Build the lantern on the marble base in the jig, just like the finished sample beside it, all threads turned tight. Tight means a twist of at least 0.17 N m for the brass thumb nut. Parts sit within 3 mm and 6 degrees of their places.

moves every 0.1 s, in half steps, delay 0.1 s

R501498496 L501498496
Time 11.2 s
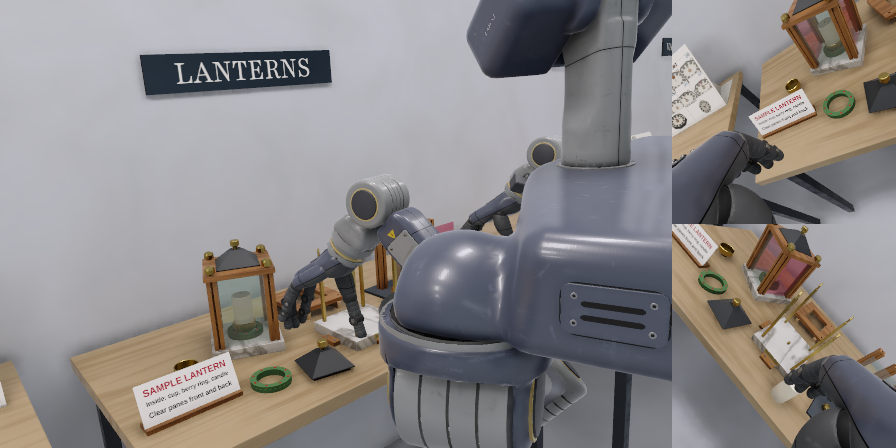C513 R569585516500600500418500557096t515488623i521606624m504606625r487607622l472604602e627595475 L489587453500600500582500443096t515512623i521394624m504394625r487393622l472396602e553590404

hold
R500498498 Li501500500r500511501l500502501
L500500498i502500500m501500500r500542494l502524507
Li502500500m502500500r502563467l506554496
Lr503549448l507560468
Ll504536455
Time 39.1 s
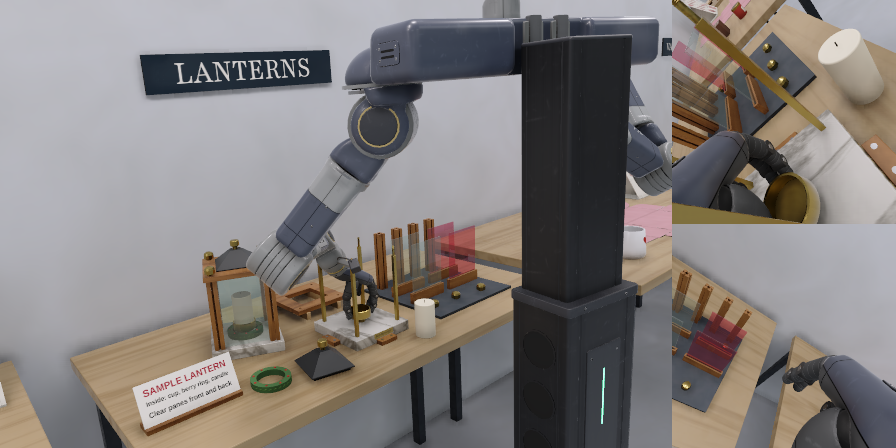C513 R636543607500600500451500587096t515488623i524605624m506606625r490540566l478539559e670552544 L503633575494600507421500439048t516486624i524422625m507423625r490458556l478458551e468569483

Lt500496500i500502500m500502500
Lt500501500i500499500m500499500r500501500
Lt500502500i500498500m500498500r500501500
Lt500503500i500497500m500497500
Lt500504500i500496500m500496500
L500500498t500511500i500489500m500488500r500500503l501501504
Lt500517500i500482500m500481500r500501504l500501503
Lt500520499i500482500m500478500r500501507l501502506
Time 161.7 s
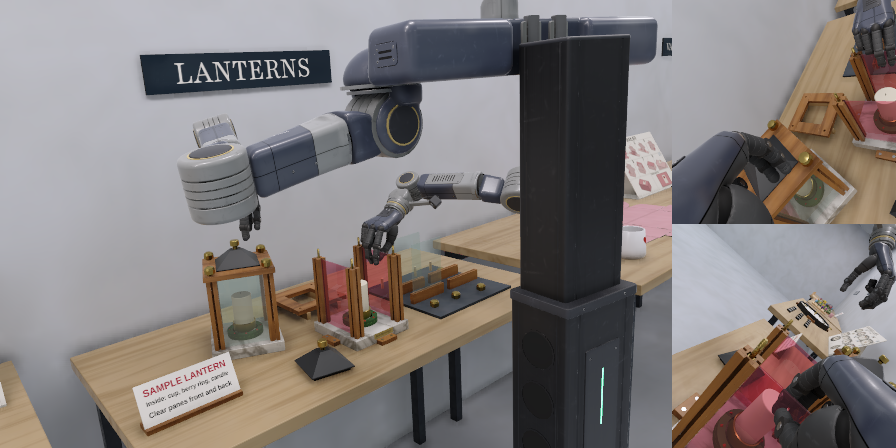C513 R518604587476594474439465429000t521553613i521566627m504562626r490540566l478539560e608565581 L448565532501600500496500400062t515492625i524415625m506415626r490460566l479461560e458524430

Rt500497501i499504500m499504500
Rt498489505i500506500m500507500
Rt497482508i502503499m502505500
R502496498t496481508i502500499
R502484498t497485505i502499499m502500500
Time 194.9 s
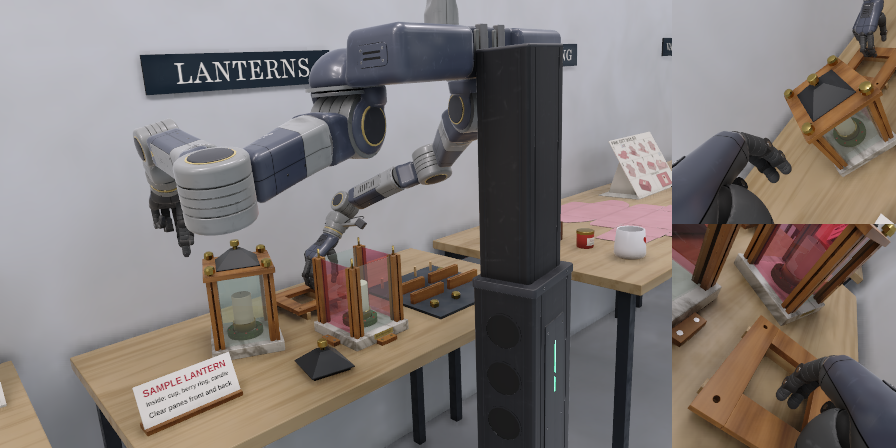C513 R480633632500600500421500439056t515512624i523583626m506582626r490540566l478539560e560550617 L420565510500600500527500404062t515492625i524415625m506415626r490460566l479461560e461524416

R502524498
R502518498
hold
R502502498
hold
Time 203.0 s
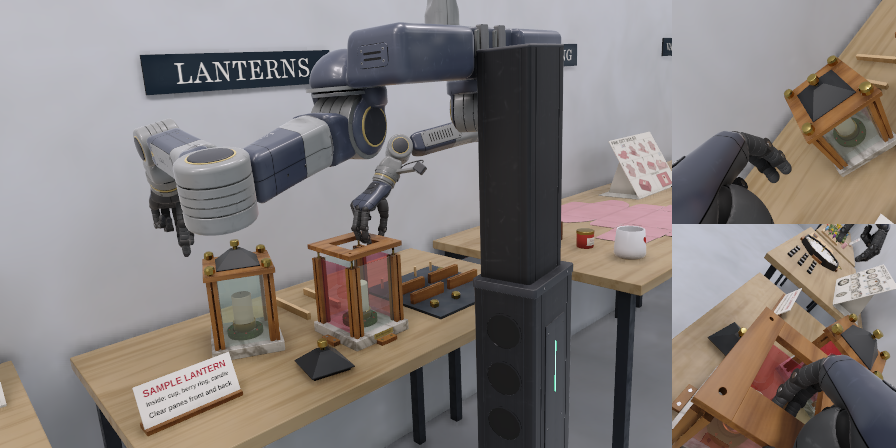C513 R515588584497600498421497439031t516523624i525568625m507568625r490542556l478542551e610526619 L420564510500600500527500404062t515492625i524415625m506415626r490460566l479461560e461524416

R502500500
hold
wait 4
R502500500
R502502500
hold
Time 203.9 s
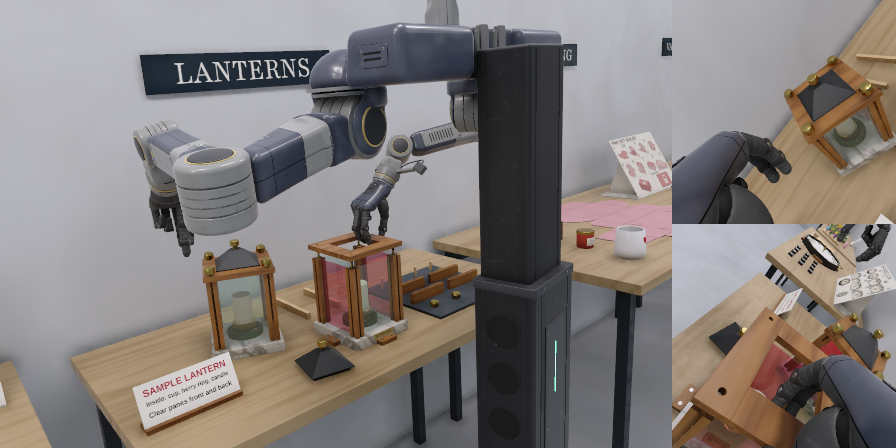C513 R515589584498600498421497439031t516523624i525568625m507569625r490542556l478542551e610526619 L420565510500600500527500404062t515492625i524415625m506415626r490460566l479461560e461524416

hold
R502500500
R502502500
hold
R502502500
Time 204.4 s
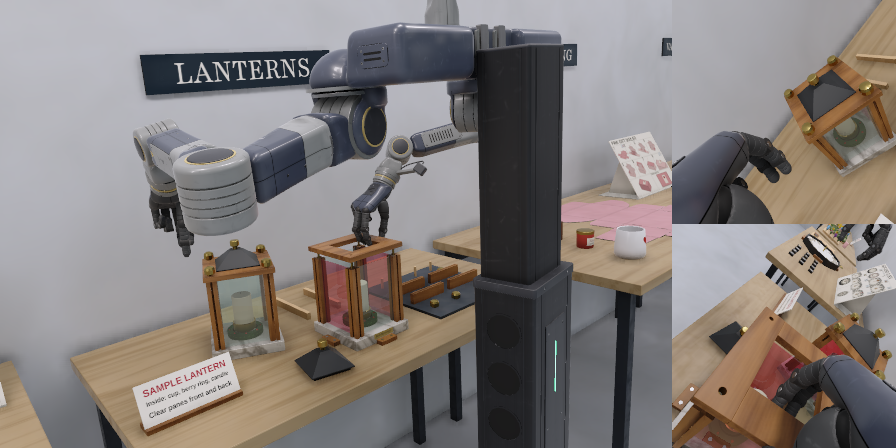C513 R515589584498600498421497439031t517523624i525568625m507569625r490542556l478542551e610526619 L420565510500600500527500404062t515492625i524415625m506415626r490460566l479461560e461524416

hold
R502502500
hold
R502502500
hold
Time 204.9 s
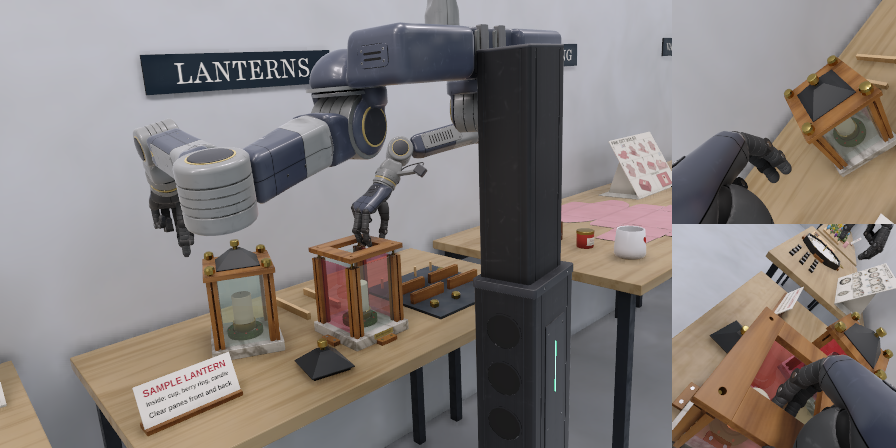C513 R515590584498600498421497439031t517523624i525568625m507569625r490542556l478542551e610527618 L420565510500600500527500404062t515492625i524415625m506415626r490460566l479461560e461524416

R500502500
hold
R502502500
R502502500
hold
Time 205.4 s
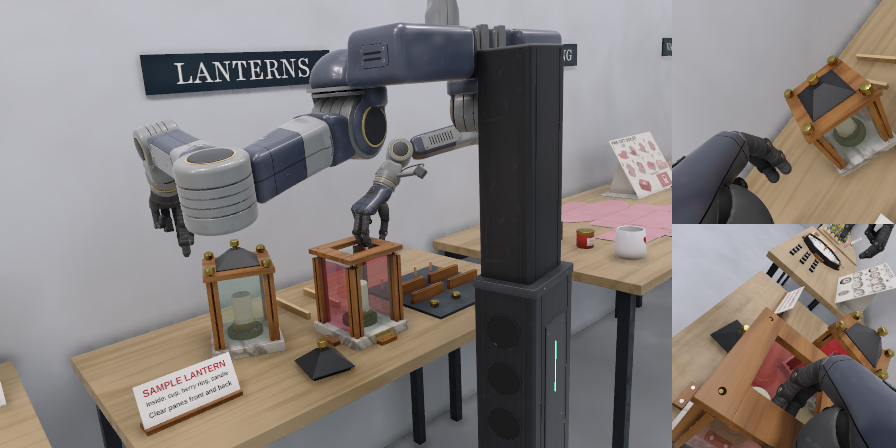C513 R515591584498600499421497439031t517523624i525568625m507569625r490542556l478542551e610527618 L420565510500600500527500404062t515492625i524415625m506415626r490460566l479461560e461524416

R500502500
hold
R502502500
R502502500
hold
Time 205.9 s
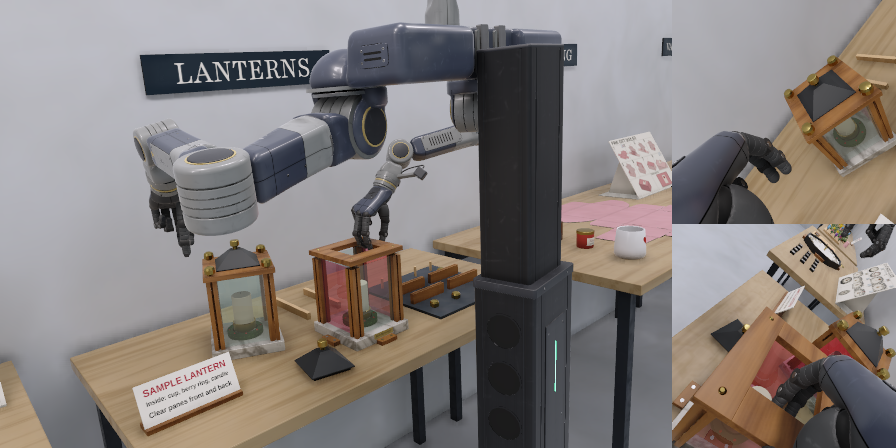C513 R515592584498600498421497439031t517523624i525568625m507569625r490542556l478542551e610528618 L420565510500600500527500404062t515492625i524415625m506415626r490460566l479461560e461524416

R500502498
hold
R500502500
hold
R502502500
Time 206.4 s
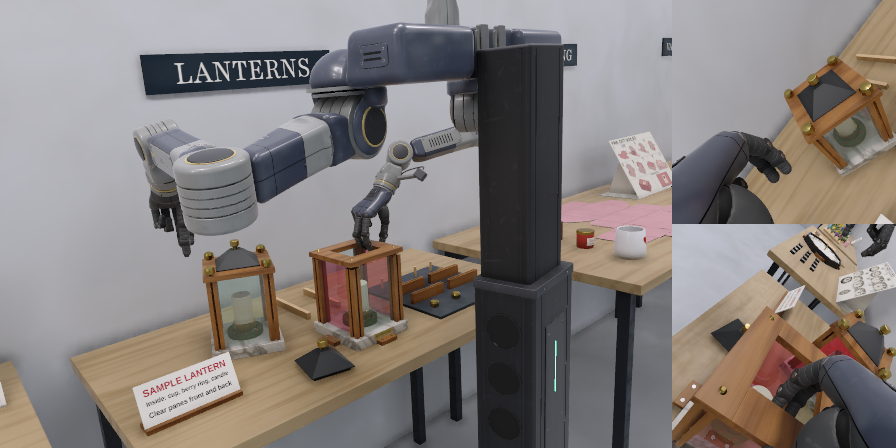C513 R515593584498600498421497439031t517523624i525568625m507569625r490542556l478542551e610528618 L420565510500600500527500404062t515492625i524415625m506415626r490460566l479461560e461524416

hold
R500502500
hold
R500502500
hold
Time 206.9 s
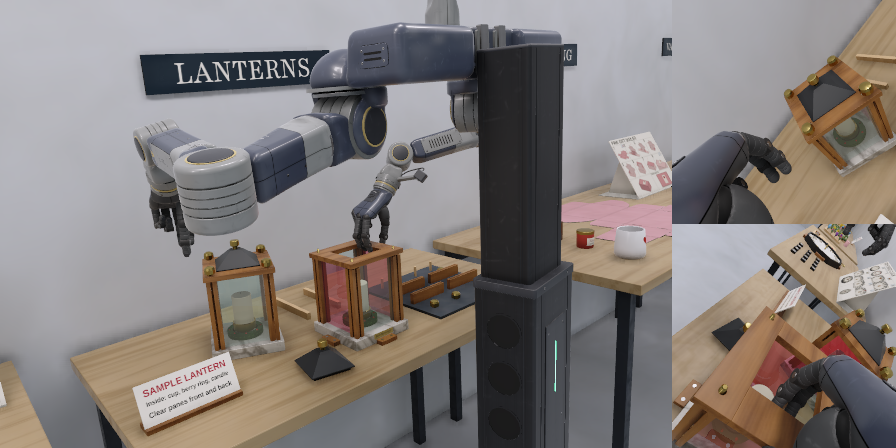C513 R515593584498600498421497439031t517523624i525568625m507569625r490542556l478542551e610529618 L420565510500600500527500404062t515492625i524415625m506415626r490460566l479461560e461524416

R500502500
Rt504536487i496480494m498481492r500501500
hold
R500502500
hold
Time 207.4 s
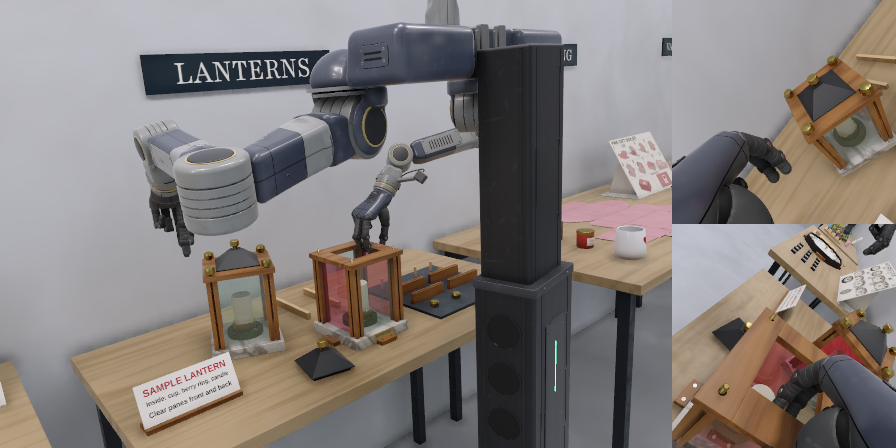C513 R515594584498600498421497439031t516523624i523568626m506568625r490543556l478542551e610529618 L420565510500600500527500404062t515492625i524415625m506415626r490460566l479461560e461524416

hold
hold
R502500500
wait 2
R502502500
hold
R502500500
R502498500
hold
Rt503536486i498481493m500480491
R502500498
R502502498
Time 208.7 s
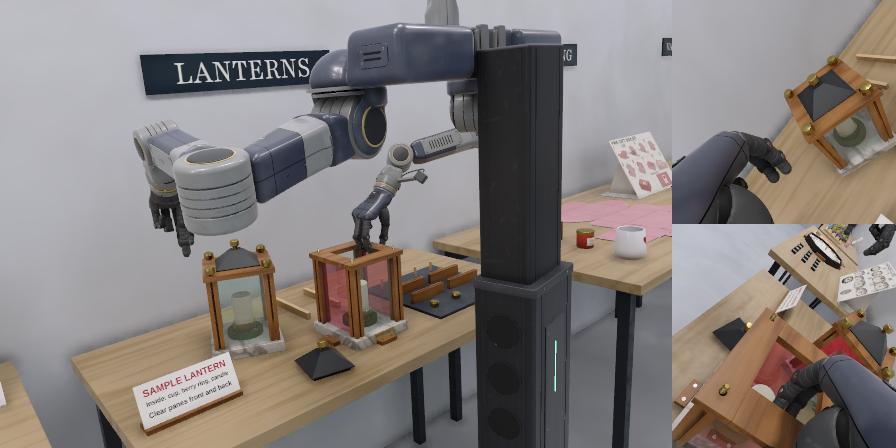C513 R516594584498600498421497439031t516523624i523568626m507568625r490543556l478542551e610529618 L420565510500600500527500404062t515492625i524415625m506415626r490460566l479461560e461524416

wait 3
R503498496
R501498496
R498498498
R500496502
hold
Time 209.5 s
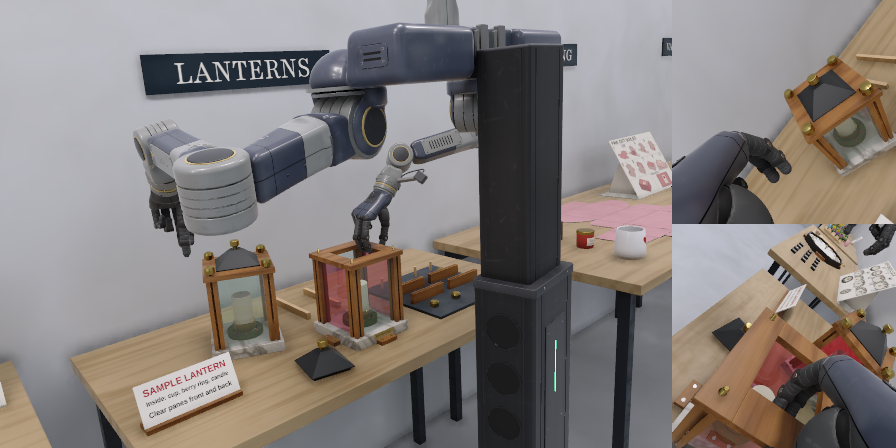C513 R515594584498600499421497439031t516522624i524568625m507568625r490543556l478542551e610529618 L420565510500600500527500404062t515492625i524415625m506415626r490460566l479461560e461524416

hold
R500500500
R500502500
R500502500
R502502500
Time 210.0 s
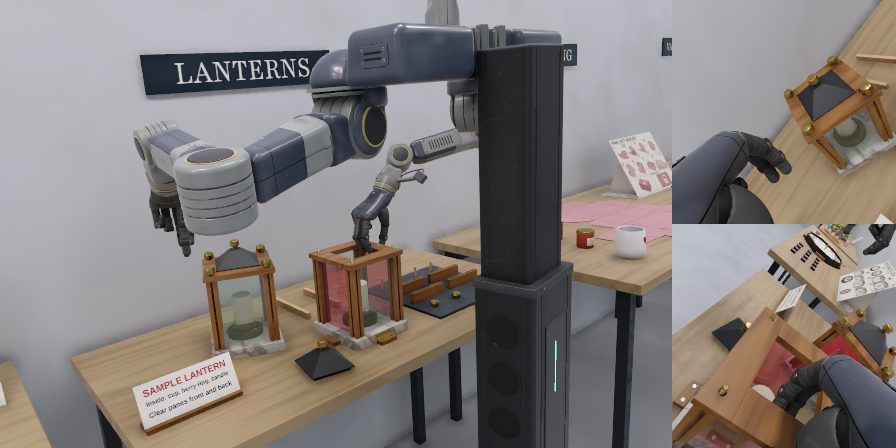C513 R515594584498600498421497439031t516522624i524568625m507568625r490543556l478542551e610530618 L420565510500600500527500404062t515492625i524415625m506415626r490460566l479461560e461524416

R502504500
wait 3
R504502499
hold
R502502500
R504500503
R506498503
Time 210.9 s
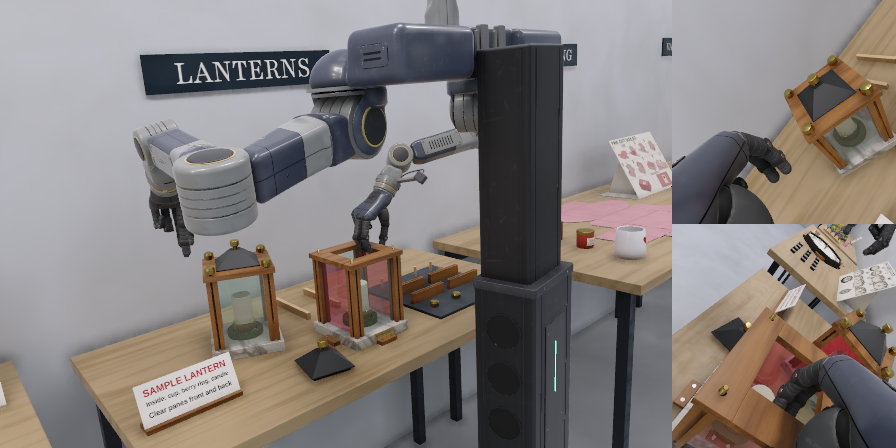C513 R515594584498600498421497439031t516522624i524568625m507568625r490543556l478542551e610530618 L420565510500600500527500404062t515492625i524415625m506415626r490460566l479461560e461524416

hold
R504496501
hold
hold
R502500498
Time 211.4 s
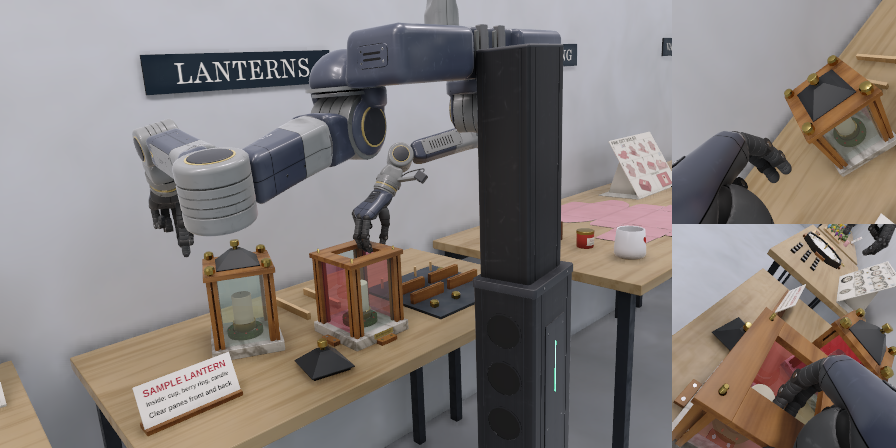C513 R516594584498600498421497439031t516523624i524568625m507568625r490543556l478542551e610530618 L420565510500600500527500404062t515492625i524415625m506415626r490460566l479461560e461524416

hold
R502502498
R502502498
R502502498
hold
R504500499t504536487i497482495
R505498497
hold
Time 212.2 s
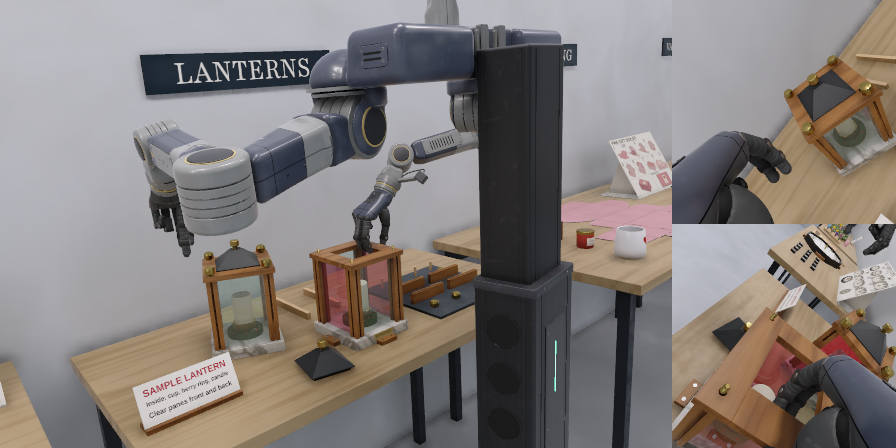C513 R516594584498600498421497439031t516523624i523568625m507568625r490543556l478542551e610530618 L420565510500600500527500404062t515492625i524415625m506415626r490460566l479461560e461524416

R505498497
R502496498
R500498498
R504500499
R504502499
R504502499
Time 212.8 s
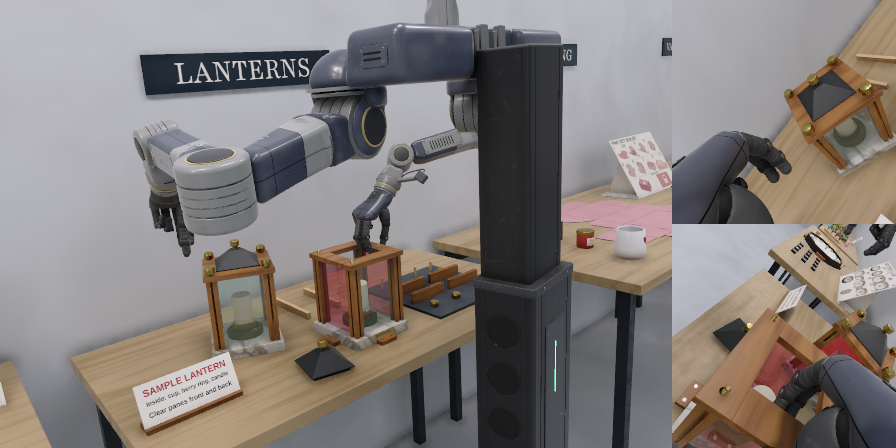C513 R516594584498600498421497439031t516523624i522568626m507568625r490543556l478542551e610530618 L420565510500600500527500404062t515492625i524415625m506415626r490460566l479461560e461524416

R502504498
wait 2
R502500498
R500498498
hold
R500500500
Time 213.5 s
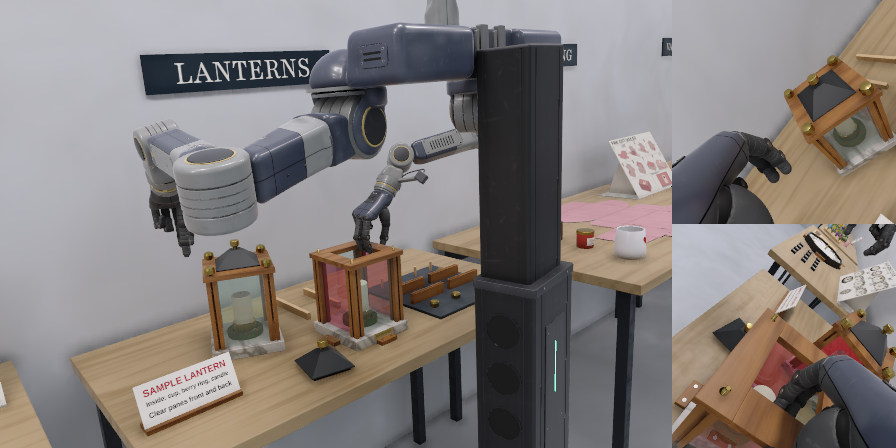C513 R516594584498600498421497439031t516522624i522568626m507568625r490543556l478542551e610530618 L420565510500600500527500404062t515492625i524415625m506415626r490460566l479461560e461525416

R500502498
hold
R502504498
R498502500
R498498500t503536487i499482494
R500500498
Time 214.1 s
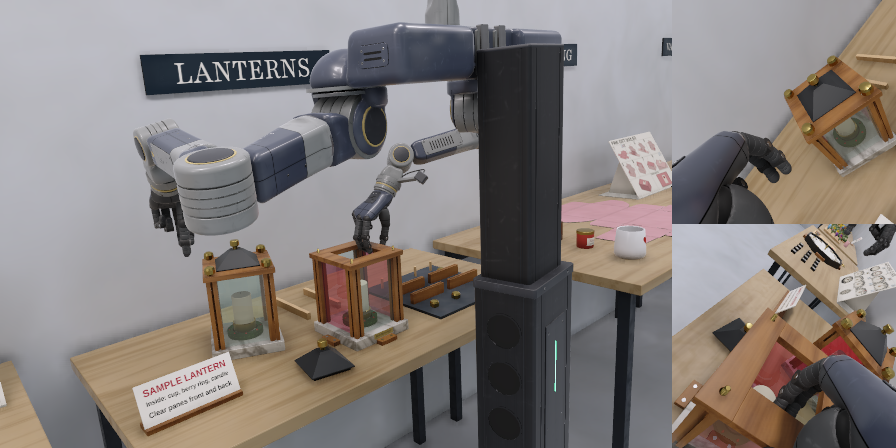C513 R515594584498600498421497439031t516522624i522568626m507568625r490543556l478542551e610530618 L420565510500600500527500404062t515492625i524415625m506415626r490460566l479461560e461524416

R502500498
hold
R502502500
hold
R498498500
R497498504
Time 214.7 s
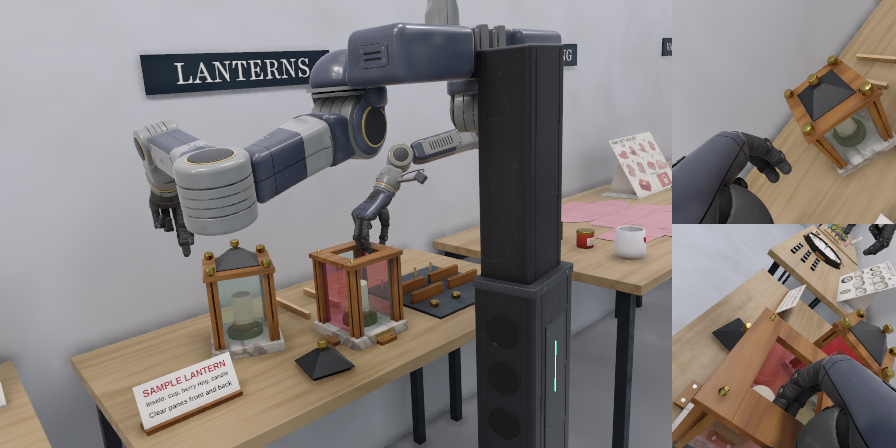C513 R515594584498600498421497439031t516522624i524568626m507568625r490543556l478542551e610530618 L420565510500600500527500404062t515492625i524415625m506415626r490460566l479461560e461524416

hold
R499496504
R500496502
R502498500
R502500500
R502502500
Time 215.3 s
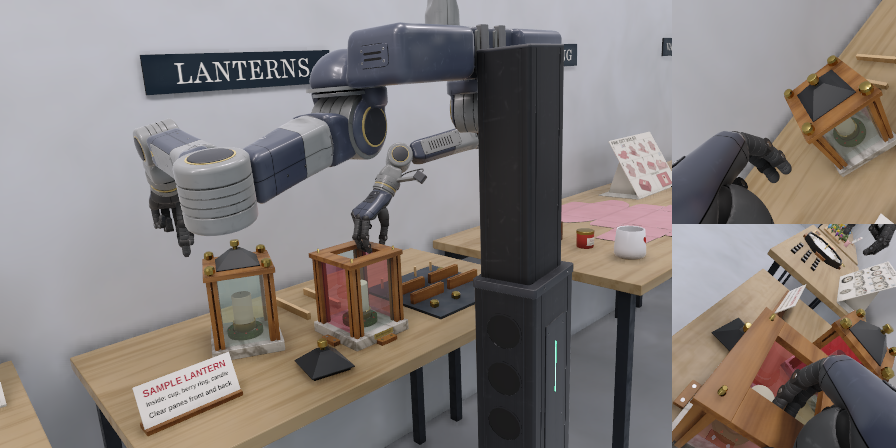C513 R515594584498600498421497439031t516522624i524568626m507568625r490543556l478542551e610530618 L420565510500600500527500404062t515492625i524415625m506415626r490460566l479461560e461524416

R502502500
R502504500
R500502502
R501500506
R503498505
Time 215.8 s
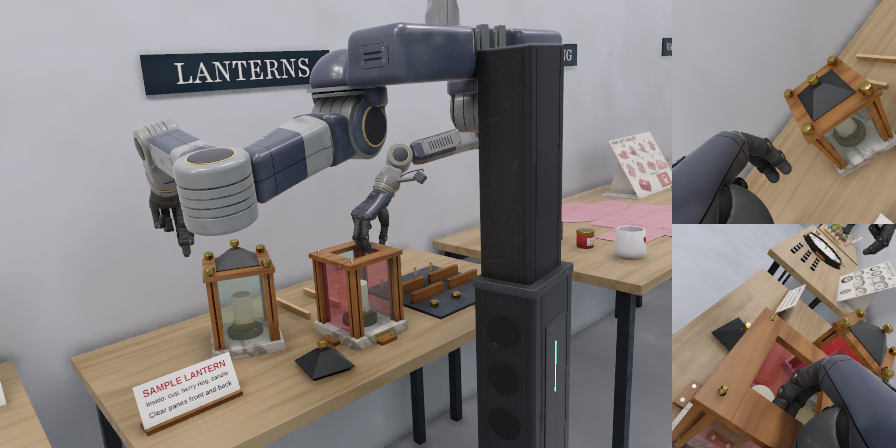C513 R515594584498600498421497439031t516522624i524568626m507568625r490543556l478542551e610530618 L420565510500600500527500404062t515492625i524415625m506415626r490460566l479461560e461524416

R502500500
hold
R502502500
R502504500
hold
R504502503
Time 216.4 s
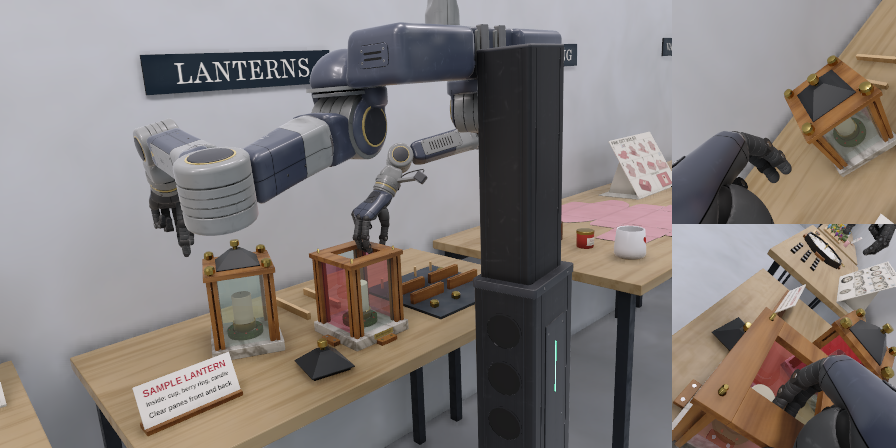C513 R515594584498600498421497439031t516522624i524568625m507568624r490543556l478542551e610531618 L420565510500600500527500404062t515492625i524415625m506415626r490460566l479461560e461524416

R505500505
R503500505
R503498505
R506496503
R506498501
R504502501
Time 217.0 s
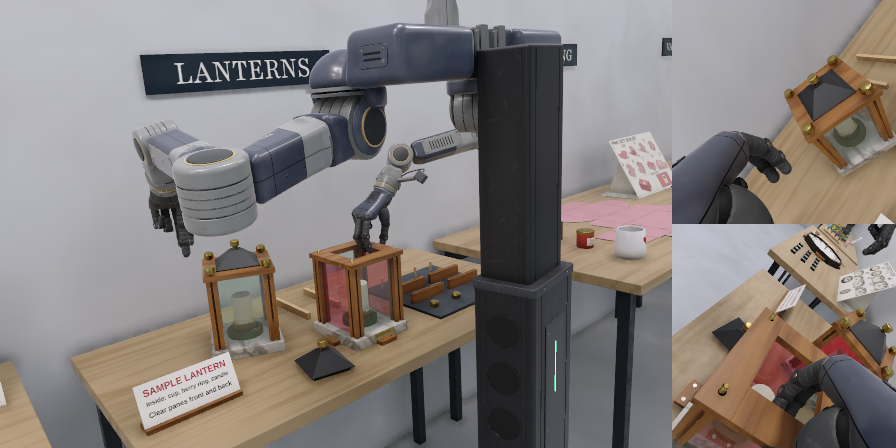C513 R516594584498600498421497439031t516523624i524568626m507568625r490543556l478542551e611530617 L420565510500600500527500404062t515492625i524415625m506415626r490460566l479461560e461525416

R504504499
hold
R504504501
R506502501
R506500501
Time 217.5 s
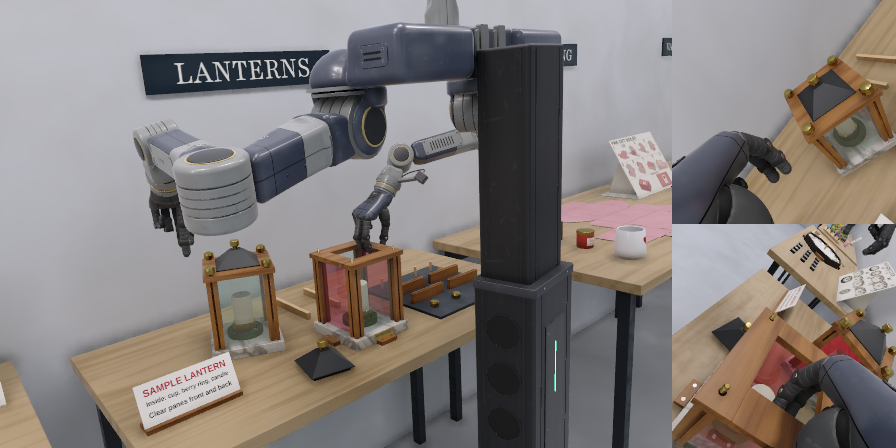C513 R516594584498600498421497439031t516523624i524568626m507568625r490543556l478542551e611531617 L420565510500600500527500404062t515492625i524415625m506415626r490460566l479461560e461524416

R504500499
hold
R504502499
hold
R504504501
R506502501
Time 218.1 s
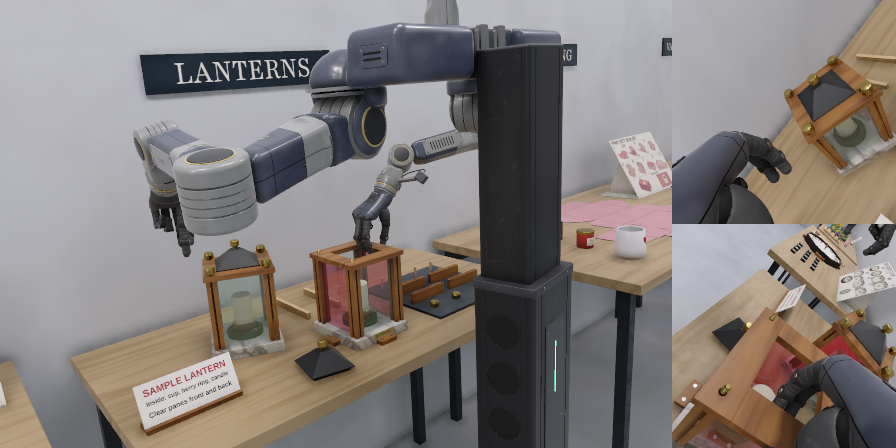C513 R516594584498600498421497439031t516522624i524568626m507568625r490543556l478542551e611531617 L420565510500600500527500404062t515492625i524415625m506415626r490460566l479461560e461524416

R506500499
R504500501
R504500503
R504502503
R502504500
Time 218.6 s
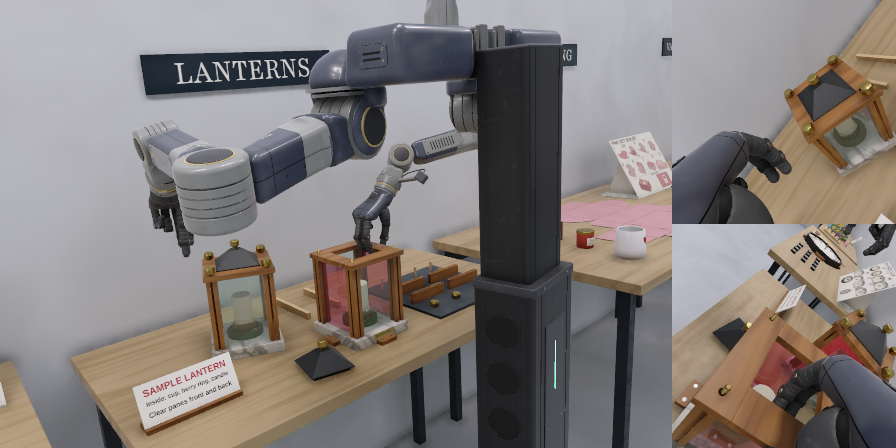C513 R516594584498600498421497439031t516523624i524568626m507568625r490543556l478542551e611531617 L420565510500600500527500404062t515492625i524415625m506415626r490460566l479461560e461524416

hold
hold
R504500499
hold
R505500497
R505496497
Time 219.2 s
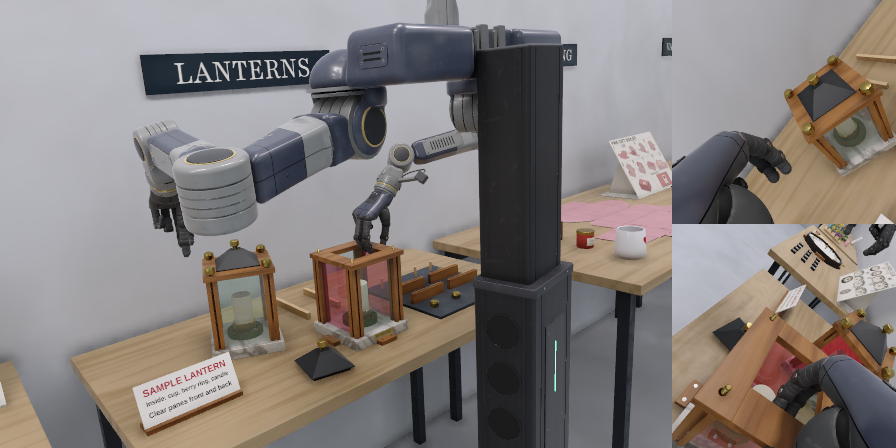C513 R516594584498600498421497439031t516522624i524568625m507568625r490543556l478542551e611531617 L420565510500600500527500404062t515492625i524415625m506415626r490460566l479461560e461524416

R503498496
hold
R503500496i498483495
R502502498
hold
R502504498
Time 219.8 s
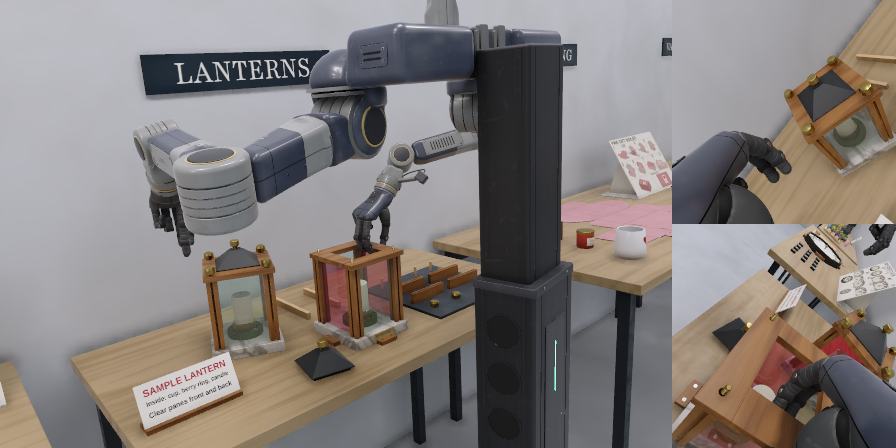C513 R516594584498600499421497439031t516522624i524568626m507568625r490543556l478542551e611531617 L420565510500600500527500404062t515492625i524415625m506415626r490460566l479461560e461524416

R501502496
R501500496
hold
R502500498
hold
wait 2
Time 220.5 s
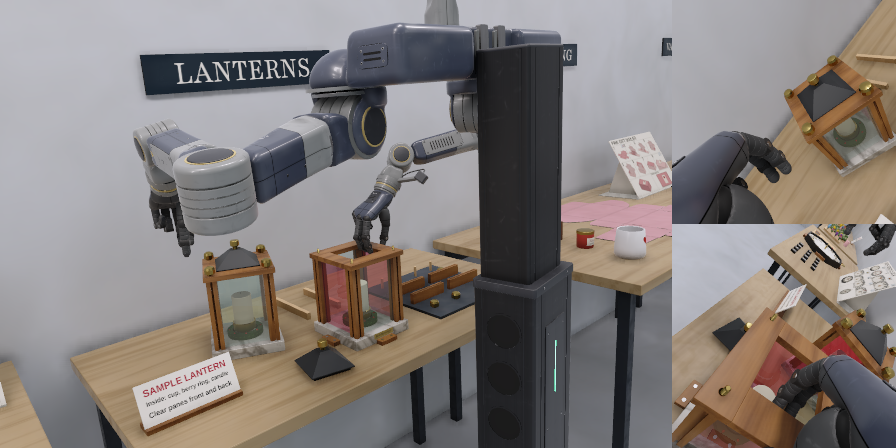C513 R516594584498600498421497439031t516522624i524568626m507568625r490543556l478542551e611531617 L420565510500600500527500404062t515492625i524415625m506415626r490460566l479461560e461524416

R499498496
R497496495
hold
R496496497
R498494498
R500496498
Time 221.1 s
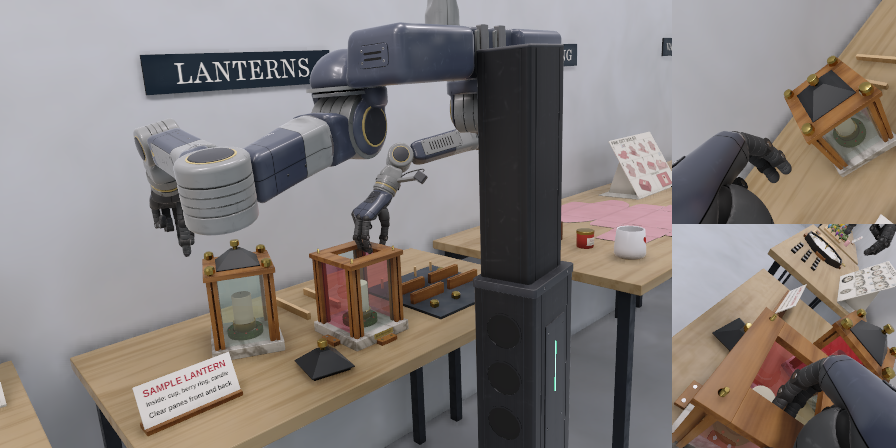C513 R515594584498600498421498439031t516522624i524568626m507568625r490543556l478542551e610531618 L421564510500600500527500404062t515492625i524415625m506415626r490460566l479461560e461524416

R500500498
R500502498
R502502498
hold
R500502498
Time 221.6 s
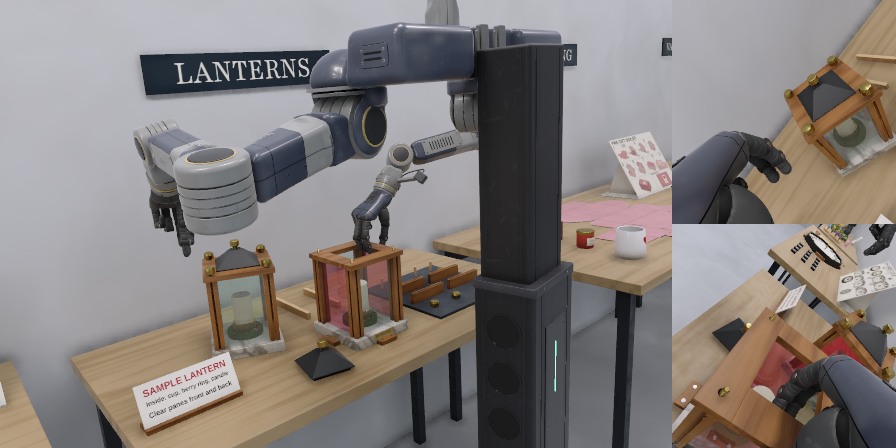C513 R515594584498600498421497439031t516522624i524568626m507568625r490543556l478542551e610531617 L420565510500600500527500404062t515492625i524415625m506415626r490460566l479461560e461524416

R496500499
R496498501
R502498500
hold
R502500498
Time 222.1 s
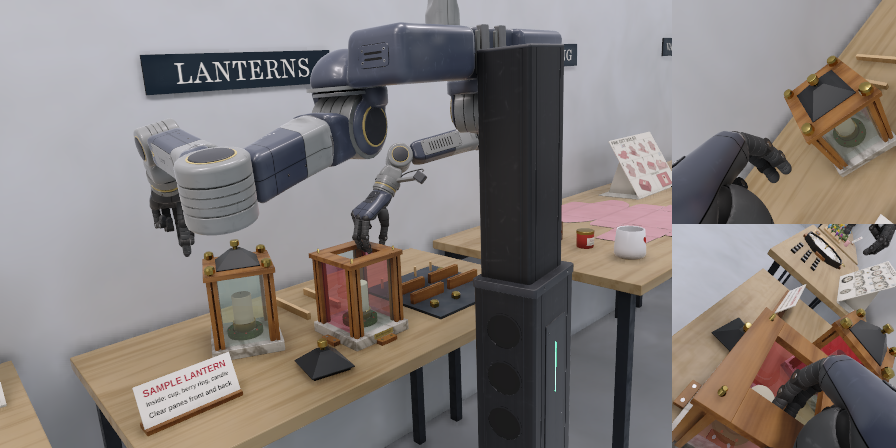C513 R515594584498600498421497439031t516522624i524568626m507568625r490543556l478542551e610531617 L420565510500600500527500404062t515492625i524415625m506415626r490460566l479461560e461525416

R502502498
hold
R500502500
R498500500
R495498503
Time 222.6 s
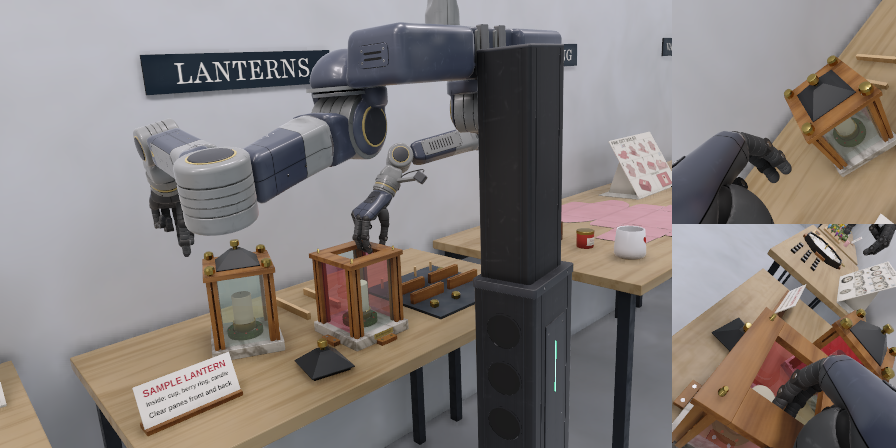C513 R515594584498600498421497439031t516522624i524568626m507568625r490543556l478542551e610531617 L420564510500600500527500404062t515492625i524415625m506415626r490460566l479461560e461524416

R500498500
R502500498
R502502498
hold
R502504498
R500502500
R500500502
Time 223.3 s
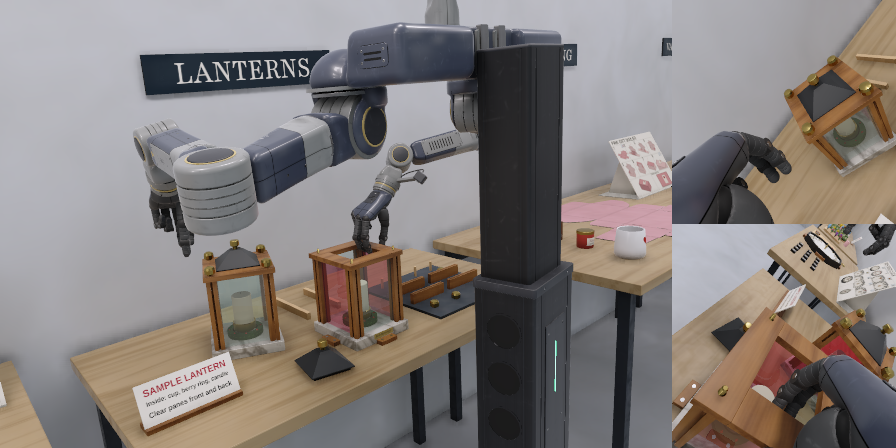C513 R515594584498600498421497439031t516522624i524568626m507568624r490543556l478542551e610531617 L420565510500600500527500404062t515492625i524415625m506415626r490460566l479461560e461524416

R499498504
R497498506
R497496506
R501496504
R502496502
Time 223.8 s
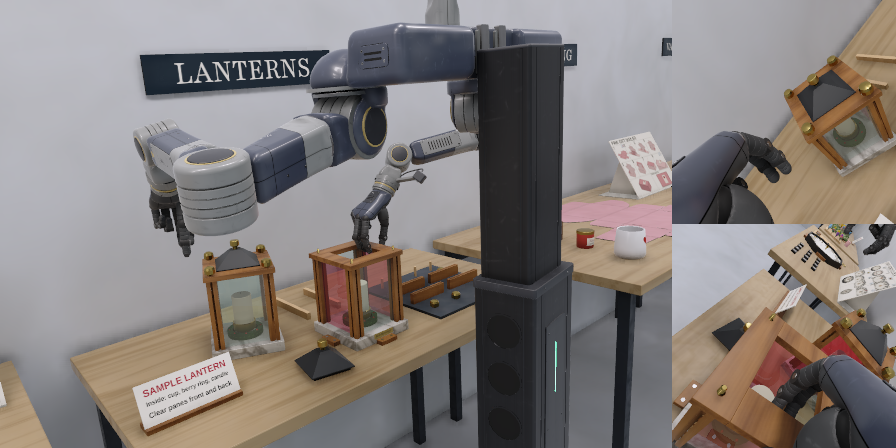C513 R515594584498600498421498439031t517522624i524568626m508568625r490543556l478542551e609532617 L420565510500600500527500404062t515492625i524415625m506415626r490460566l479461560e461525416

hold
hold
R502498502t502532489i498486496m498483493
Rt501514497i499494498m499493497
Rt500499500i500501500m501500500
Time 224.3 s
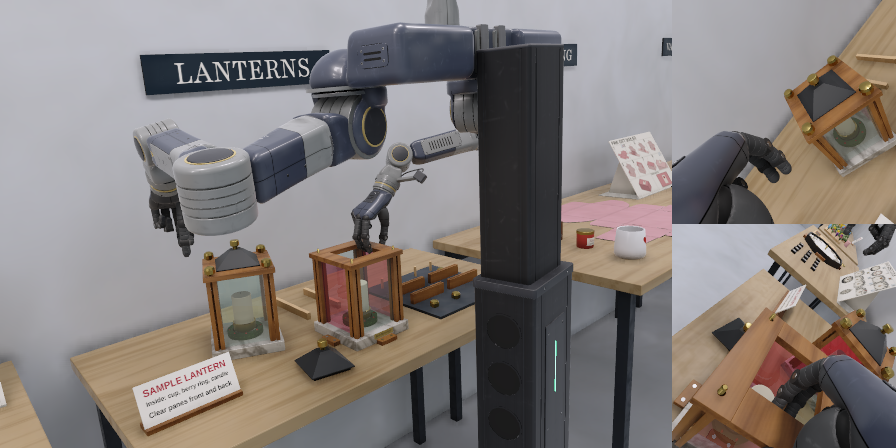C513 R515594584498600498421497439031t516522624i524568626m507568625r490543556l478542551e610531617 L420565510500600500527500404062t515492625i524415625m506415626r490460566l479461560e461524416

Rt500498500i500502500m501501500
Rt500497500i500503500m500502500
Rt500497500i500504500m500503500
Rt499492500i500510500m499511500r500498503l501498502
Rt499492500i500511500m499511500r500497504l500499502
